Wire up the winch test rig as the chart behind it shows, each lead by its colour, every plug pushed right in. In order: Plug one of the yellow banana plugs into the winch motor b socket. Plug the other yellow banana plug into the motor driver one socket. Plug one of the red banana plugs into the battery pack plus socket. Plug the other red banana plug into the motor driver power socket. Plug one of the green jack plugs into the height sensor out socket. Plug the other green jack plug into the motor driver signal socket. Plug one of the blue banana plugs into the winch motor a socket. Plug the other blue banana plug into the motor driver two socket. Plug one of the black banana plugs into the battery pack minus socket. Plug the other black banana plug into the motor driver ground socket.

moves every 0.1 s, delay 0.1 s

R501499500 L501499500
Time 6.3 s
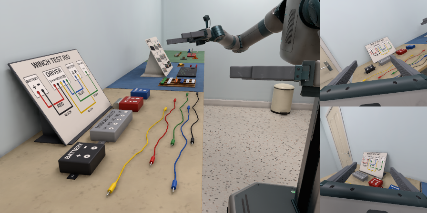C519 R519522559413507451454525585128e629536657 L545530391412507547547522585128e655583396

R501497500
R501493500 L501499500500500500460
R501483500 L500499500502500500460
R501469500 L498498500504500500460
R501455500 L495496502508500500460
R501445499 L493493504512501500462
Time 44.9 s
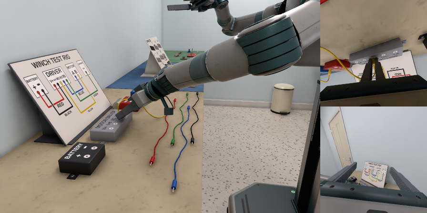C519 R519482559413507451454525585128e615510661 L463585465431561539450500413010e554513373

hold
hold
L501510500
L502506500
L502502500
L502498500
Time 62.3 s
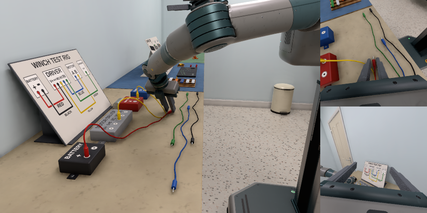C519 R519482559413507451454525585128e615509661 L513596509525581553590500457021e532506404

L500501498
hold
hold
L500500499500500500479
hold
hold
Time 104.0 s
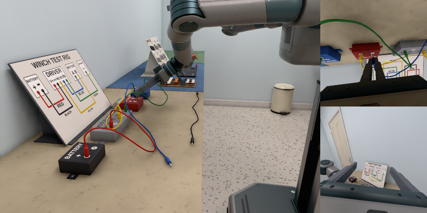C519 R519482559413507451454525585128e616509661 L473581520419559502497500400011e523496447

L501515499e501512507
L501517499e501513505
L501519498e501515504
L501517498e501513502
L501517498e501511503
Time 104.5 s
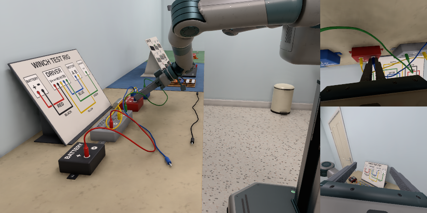C519 R519482559413507451454525585128e616509661 L473585520418557502497500400011e523499449

L501513498e500506502
hold
hold
L501510498
L501506498
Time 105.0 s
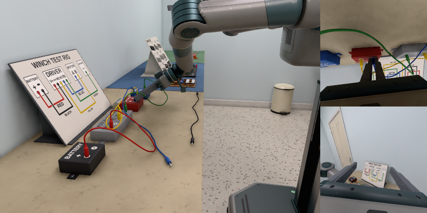C519 R519482559413507451454525585128e615510661 L473585520417556502498500400011e523500449

L501502498
L501499498
L501498498
L502497498
hold
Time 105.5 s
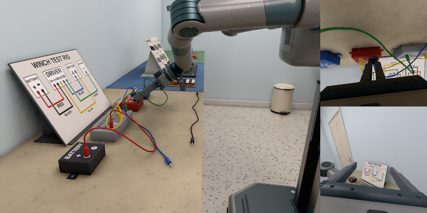C519 R519482560413507451454525585128e615510661 L473585520419558502497500400011e523499448

hold
hold
L501498499
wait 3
L501498499500500500511
hold
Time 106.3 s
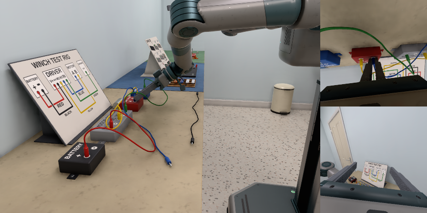C519 R519482559413507451454525585128e615509661 L473585520419559502497500400012e523499448

hold
hold
L502499499
L504497498
L509492498
L517482498
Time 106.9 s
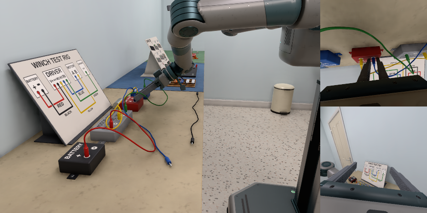C519 R519482559413507451454525585128e615510661 L473585520419559502497500400022e523498448

Re499500499 L525471498e499482499
Re499500499 L532458497499500500500e499472498
L533452493496499500500e500465500
L531454484490499499500e501463501
L525464471482500496500e503462503
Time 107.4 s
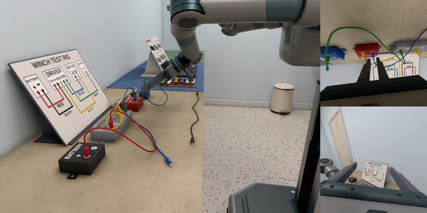C519 R519482559413507451454525585128e615509661 L484571519419559501497498400022e523487447

L518480453471500492500e503465502
L513494435460501487500e504466503
L511504420453502480500e504470499
L512509410450504472500e504475492
L513511404451505464500e504478484
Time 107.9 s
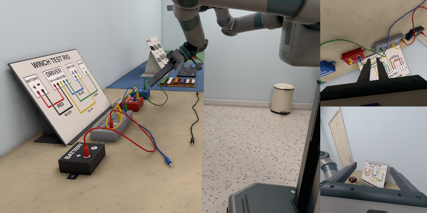C519 R519482559413507451454525585128e615510661 L490566498428565474491454411022e524474446

L515512402456507458500e503490470
L516512403463508453500e503502456
L516513405470509449500
L517513406478511447500e507515438
L517513409486512446500e511518432
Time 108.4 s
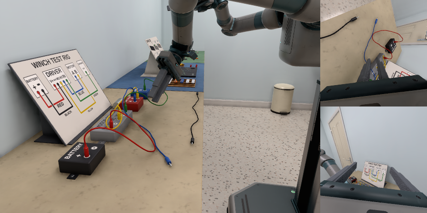C519 R519482559413507451454525585128e615509661 L495571460465573441446433449022e526472428

L517513412494513447500
L516514417501513451500
L515517425506513458500
L514520435508511467500e520525446
L512522448507508477500e516527459
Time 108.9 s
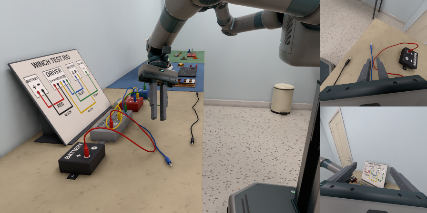C519 R519482559413507451454525585128e615509661 L501577427507579440408482466022e532480402

L510523460505505486500
L508522471
L506519481
L503513488
L502507494500501500500
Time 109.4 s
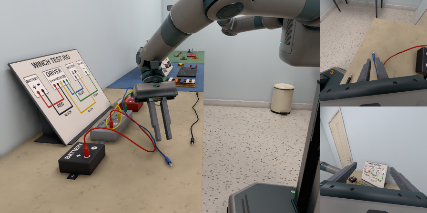C519 R519482559413507451454525585128e615509661 L504586413517581444404500470022e536487393

hold
hold
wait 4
L501499501
hold
hold
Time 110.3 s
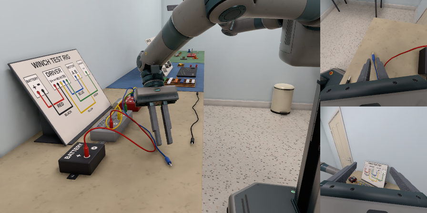C519 R519482559413507451454525585128e615509661 L504588412517581443404500471022e537487393

hold
L501501498
L502504496
L504511491e503512494
L506517487501501500500e505519489
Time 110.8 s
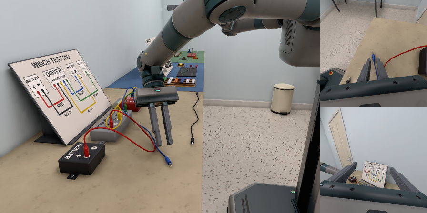C519 R519482559413507451454525585128e615509661 L504589411517581443404500471022e537488392

L506521485e506521490
L506521484
L504516488
hold
L503504497
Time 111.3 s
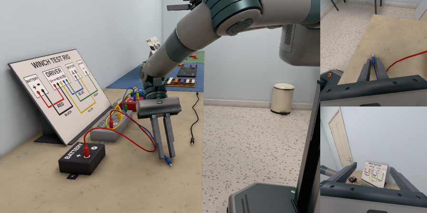C519 R519482559413507451454525585128e615509661 L506596406517581444404500472022e539494389

L502501499500500500479
hold
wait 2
L501499500
L501497500
L501493500
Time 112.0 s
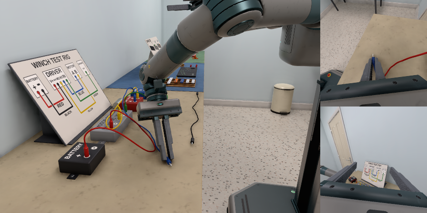C519 R519482559413507451454525585128e615509661 L506597406517581444404500472010e539494388

L501483499500502500500
L500471500500506501500
L498457501499513502500
L495445504498520505500
L489437509498528511500e515464483
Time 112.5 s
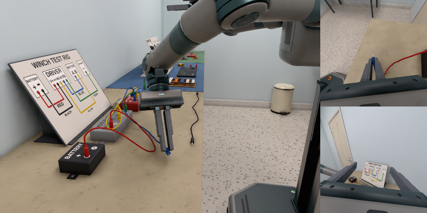C519 R519482559413507451454525585128e615509661 L505585406508581442401498484010e542488384

L482434517500533519500
L475438528505535531500
L470445540513534540500
L468458550523528545500e544516452
L467469557533522546500e546531452
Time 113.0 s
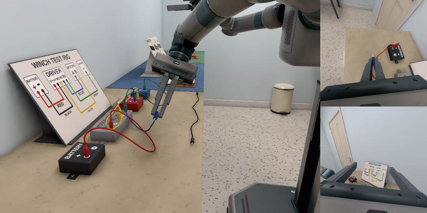C519 R519482559413507451454525585128e615509661 L495562417451577459413457524010e554480370

L469479560543516542500e546539456
L470484561550513536500e542537464
Re498501498 L474488561555511526500e535531473
Re499502499 L476491560557510517500e525528482
L478494559557505507500e510523493
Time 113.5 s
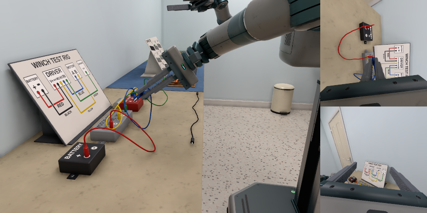C519 R519482559413507451454525585128e615510661 L484556439417556508444417496010e567491359

L479497556557500498500
L479498554557494490500
L477499552556488485500
L475500548551485482500
L473502545545483480500e467524530
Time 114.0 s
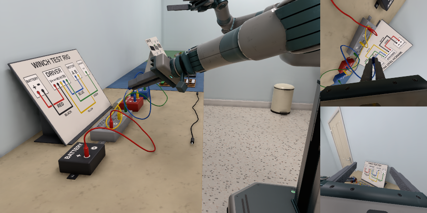C519 R519482559413507451454525585128e615510661 L473555463418539542444453432010e564503362

L474508537534484478500e466515532
L477516530523487477500e466503532
L484528520512491476500
L491539512504495477500
L497545506500498481500
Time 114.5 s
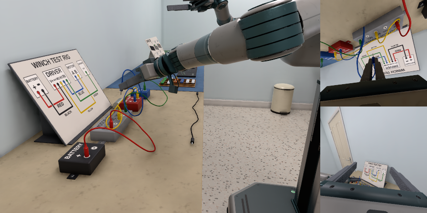C519 R519482559413507451454525585128e615510661 L465563474424551541449495414010e552505373

L500547502499499487500
L501540500
L502531500499500496500
L501519500
L501510500
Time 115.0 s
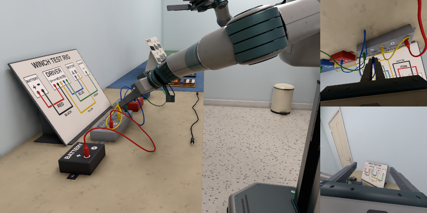C519 R519482559413507451454525585128e615510661 L465577475431560540450500414010e549508377

hold
hold
hold
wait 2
L502500500500500501500
hold
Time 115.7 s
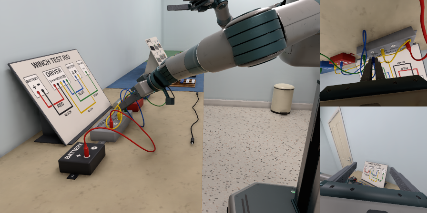C519 R519482559413507451454525585128e615510661 L465579475431560540450500414010e549510377

L502502500501500501500
L502504500
L501509500
L501512500e498508505
L501515500e497508506
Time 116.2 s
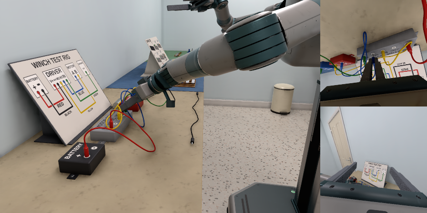C519 R519482559413507451454525585128e615510661 L465581475431559541450500414010e549511377

L502517500
L501519500
L501518500
L501517500
hold
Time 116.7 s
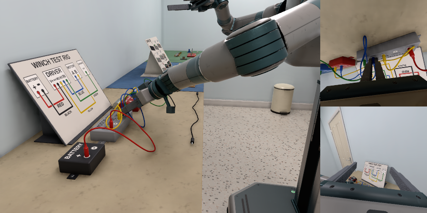C519 R519482559413507451454525585128e615510661 L465585475429557541450500414010e550515378

hold
hold
L502510500
L502507500
L502503500
L502500500
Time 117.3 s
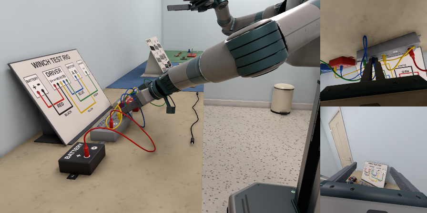C519 R519482559413507451454525585128e615510661 L465585475429557541450500414010e550515378

L502498500499500498500
hold
hold
hold
L502498500500500500511
hold
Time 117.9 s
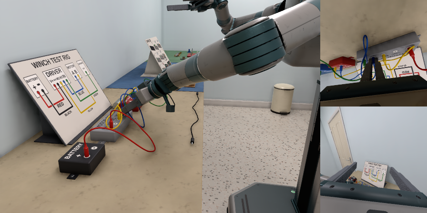C519 R519482559413507451454525585128e615510661 L465585475430559541450500413010e549514378

hold
hold
L501498499
L503497498
L509491495
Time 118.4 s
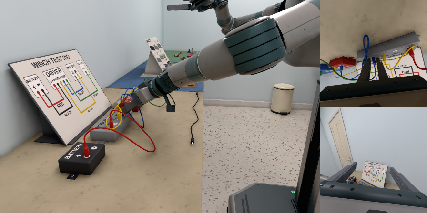C519 R519482559413507451454525585128e615510661 L465585475430559541450500413021e549514378

L516481491
L523468487
L529455484499500500500e517472476
L532452482494500502500e515468479
L533456482487500504500
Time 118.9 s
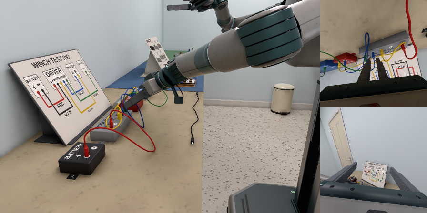C519 R519482559413507451454525585128e615510661 L474572470430559539450498413021e555506370

L534469483475501506500
L536485482462501507500
L539500482450503505500e465483535
L543508480441505500500e451481556
L547511478436507492500
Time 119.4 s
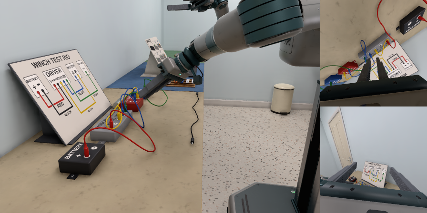C519 R519482559413507451454525585128e615510661 L488567463426566510449454428021e549498376

L551512477436509484500
L553512477440511475500
Re500501501 L555512478445513467500e462478570
L556512480452514460500e471481560
L557512482460515455500e479484547
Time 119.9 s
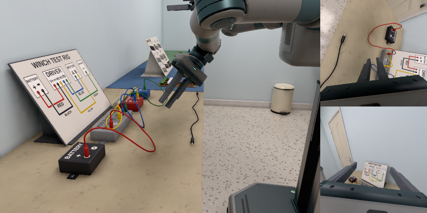C519 R519482559413507451454525585128e615510661 L508572454447576463422439486021e532489402

L555514483470516454500
L550517483479515455500
L541521482487513461500
L530524482493510470500
L519525482497507480500
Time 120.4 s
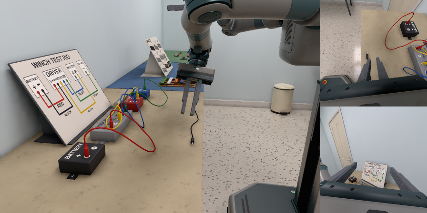C519 R519482559413507451454525585128e615509661 L526580447483582445402490516021e529489408

L510525482
L504520485
L501514490
L500508494
hold
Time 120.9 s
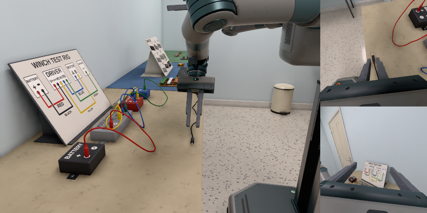C519 R519482559413507451454525585128e615509661 L528587442489583445402500520021e531493404

hold
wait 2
L501502499500499500500
L501505498
L501511494500498500500
L501516490501498500500
